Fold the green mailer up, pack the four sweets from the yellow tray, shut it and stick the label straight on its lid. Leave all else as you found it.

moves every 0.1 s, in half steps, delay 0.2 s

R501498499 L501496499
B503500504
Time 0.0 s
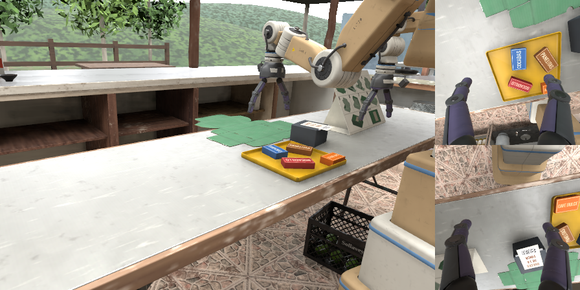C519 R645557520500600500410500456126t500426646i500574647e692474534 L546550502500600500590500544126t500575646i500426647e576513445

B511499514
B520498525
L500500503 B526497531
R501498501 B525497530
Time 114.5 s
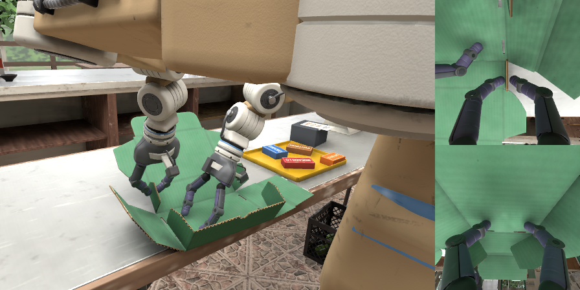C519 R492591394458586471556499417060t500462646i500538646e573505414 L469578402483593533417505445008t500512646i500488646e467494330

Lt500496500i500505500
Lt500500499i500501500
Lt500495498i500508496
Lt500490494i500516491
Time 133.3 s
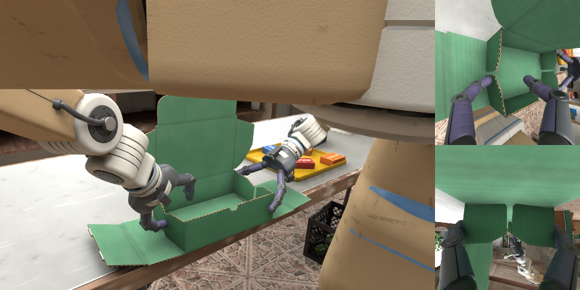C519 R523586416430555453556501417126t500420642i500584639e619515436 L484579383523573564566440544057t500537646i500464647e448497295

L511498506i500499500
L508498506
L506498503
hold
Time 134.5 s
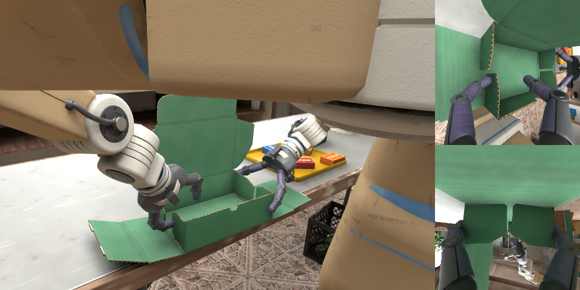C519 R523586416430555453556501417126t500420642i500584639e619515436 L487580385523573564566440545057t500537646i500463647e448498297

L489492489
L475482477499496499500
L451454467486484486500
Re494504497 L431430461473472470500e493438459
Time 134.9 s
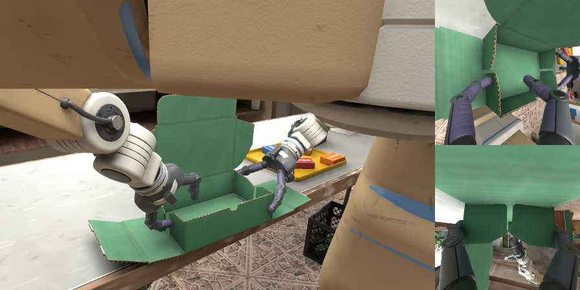C519 R523586416430555453556501417126t500420642i500584639e619515436 L486579384523573564566440545057t500537646i500463647e448497296

L411440453465458456500e495446455
L403468444462448450500
L390492434461442443500
L387508431461438440500
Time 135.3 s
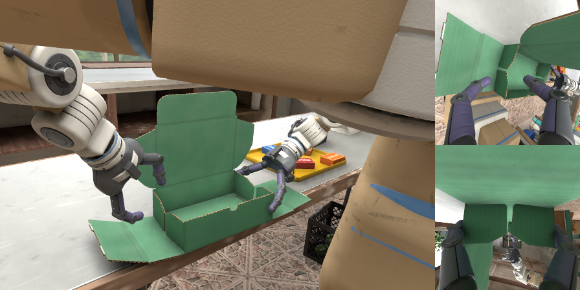C519 R523586416430555453556501417126t500420642i500584639e619515436 L470568374527578556538438569057t500537646i500463647e446488286

L403522441461438440500
Rt500509503i500486506 L427532457460442442500
L452546477464452443500
L473558490468464447500
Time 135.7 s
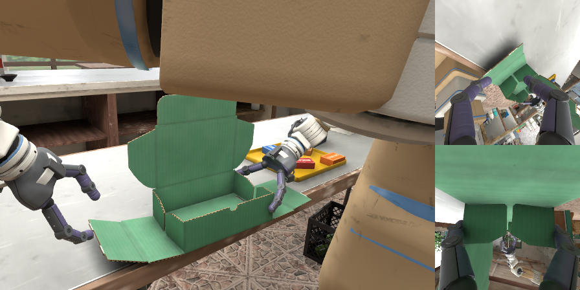C519 R523586416430555454556501417126t500420642i500584639e619515436 L448571362539579548479457588057t500537646i500463647e446490281

L482562496472470452500
L489544497481478466500
hold
hold
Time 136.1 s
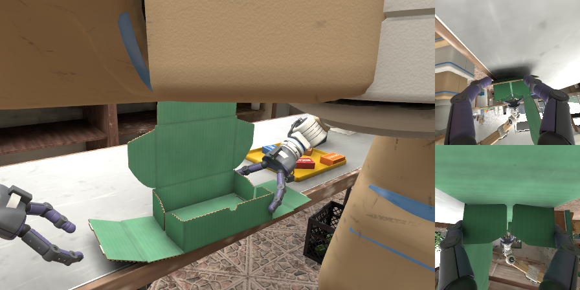C519 R523586416430555453556500417126t500421642i500584639e619515436 L442583359556572542446493584057t500537646i500463647e449501297

L501496499
hold
L504498499500500500500
L513508504497498497500
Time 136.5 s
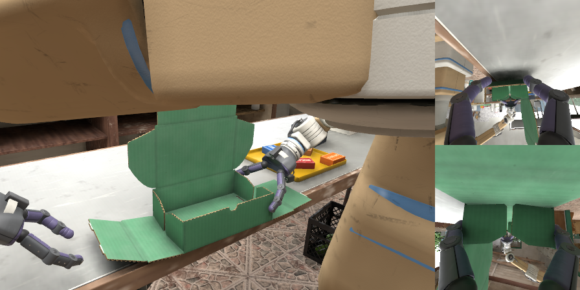C519 R523586416430555453556500417126t500421642i500584639e619515436 L442584359557571542444495583057t500537646i500463647e450505300

L527522513494498494500
L535522519493500496500
L537512520
L537506520
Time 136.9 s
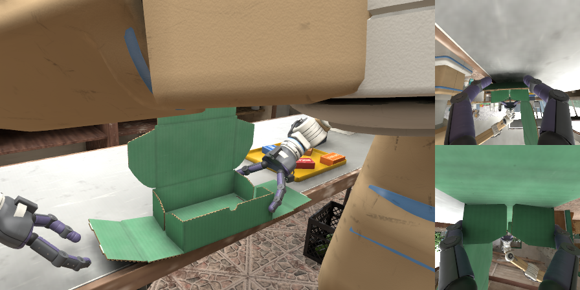C519 R523586416430555453556500417126t500421642i500584639e619515436 L445588361558570541444499583057t500537646i500463647e451507303

L534502520
L528492517
L523482512
L515474507503500503500
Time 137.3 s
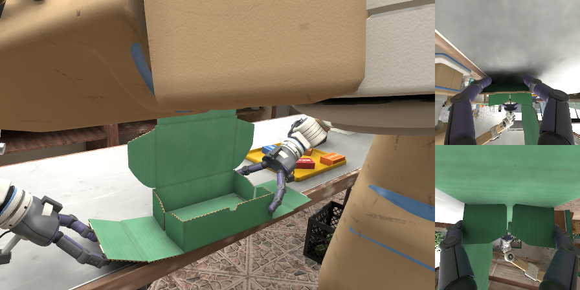C519 R523586416430555453556500417126t500421642i500584639e619515436 L451589365559571540444500583057t500537646i500463647e452508304

L511468503507500507500
L508466500511502511500
L510464502515506516500
L514466506521510524500e488474453
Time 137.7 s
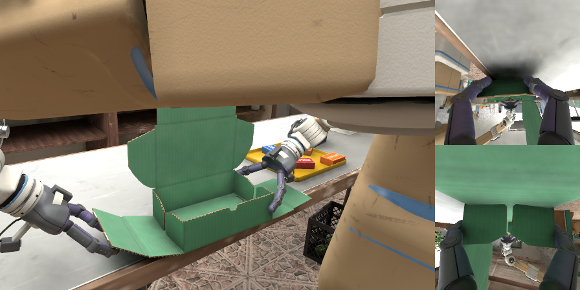C519 R523586416430555453556500417126t500420642i500584639e619515436 L454584368556571542444496583057t500537646i500463647e450505299

L518466510527514530500
L518474507520512523500
L510486504510506510500t500501501
hold
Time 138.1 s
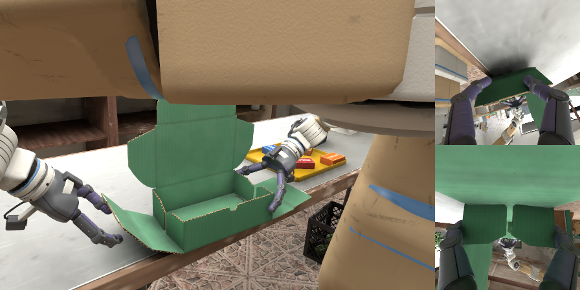C519 R523586416430555453556500417126t500420642i500584639e619515436 L457578369547573549453473584057t500537646i500463647e447500289

hold
L511486509514510520500
L521474519528522543500
L532466530532528555500
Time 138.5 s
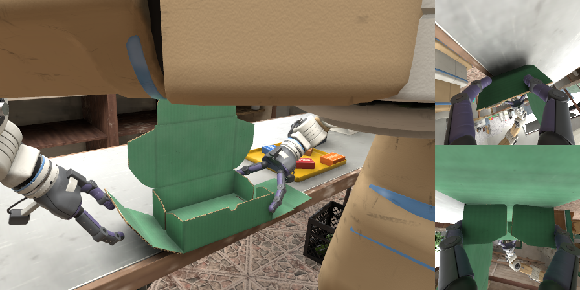C519 R523586416430555453556500417126t500420642i500584639e619515436 L457577370545573551456469584058t500538646i500463647e446499287

L538468536528528557500
L542472543525528557500
L545478548521528558500t500500499
L541486547516526557500
